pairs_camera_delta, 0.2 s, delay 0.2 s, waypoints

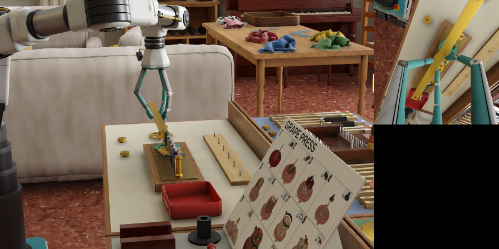R -91 -29 1881, 2 97 25, 99 -6 14, 36, tips 0 -15 200, 27 16 199, -22 16 199. Camera 616, -2 -97 -26

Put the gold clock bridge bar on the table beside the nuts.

position x=-79 y=-26 z=+96 rotation rx=+0.0 ry=+0.4 rz=+0.4 grip=-16 thumb thumb_x=+0 thumb_y=+22 thumb_z=-8 index index_x=-2 index_y=-14 index_z=-2 middle middle_x=+3 middle_y=-17 middle_z=-3
